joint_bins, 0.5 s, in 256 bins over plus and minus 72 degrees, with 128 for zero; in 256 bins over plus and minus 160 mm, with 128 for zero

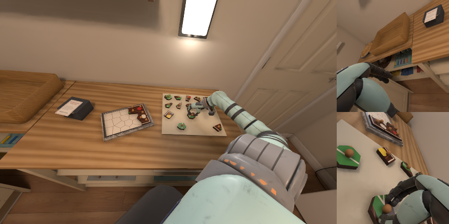R joints -16 58 24 95 104 -70 -20, 350 -544 35, 0 0 -100, 94 35 0, 24, tips 12 21 104, 20 58 105, 5 58 105. L joints -51 93 72 125 111 -76 52, 375 416 302, 0 0 -100, -100 0 0, 81, tips 13 10 103, 18 -89 104, 3 -90 105. Torso joints 234. Base. Head -42 42. Camera 123 -57 578, 46 -50 -73, -67 -74 9

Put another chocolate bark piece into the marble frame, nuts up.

128 128 128 128 128 128 128 41 128 133 128 128 122 128 128 122 128 128 128 128 128 128 128 128 255 128 128 128 128 128 128 128 128 128 128 128 128 128 128 128
